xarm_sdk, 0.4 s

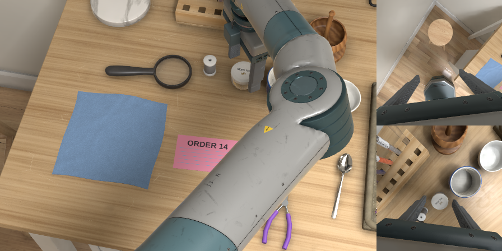R 472 -790 40, 0 0 -100, -99 17 0, 84. L 675 -88 295, 0 0 -100, 0 -100 0, 128. Camera -69 -320 1102, 41 -25 -88, -55 -83 -2
right.set_servo_cartesian([472.0, -789.6, 40.1, 179.9, -0.1, -99.9])
right.set_gripper_position(558)
left.set_servo_cartesian([675.1, -87.5, 295.4, -179.9, 0.1, 0.1])
left.set_gripper_position(850)

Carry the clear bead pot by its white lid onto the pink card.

right.set_servo_cartesian([472.1, -789.7, 35.5, 180.0, -0.1, -99.9])
left.set_servo_cartesian([675.0, -87.4, 295.5, -180.0, 0.1, 0.1])
